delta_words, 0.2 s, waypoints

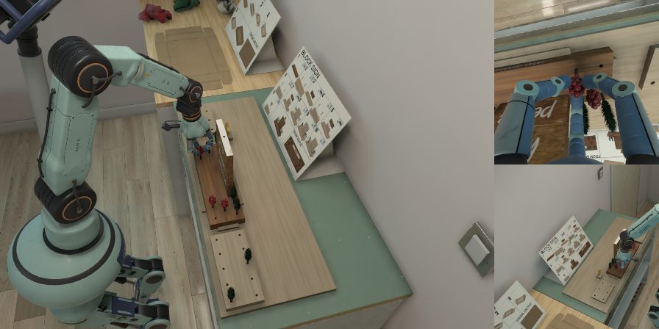R -141 939 912, 9 100 2, 43 -5 90, 17, tips 0 -16 146, 14 8 145, -14 9 146. Base. Camera 1033, 2 74 67, 100 -2 0

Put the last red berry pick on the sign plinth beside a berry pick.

R down 5 tipaway 0 close 14t500510495i487493493m513491492
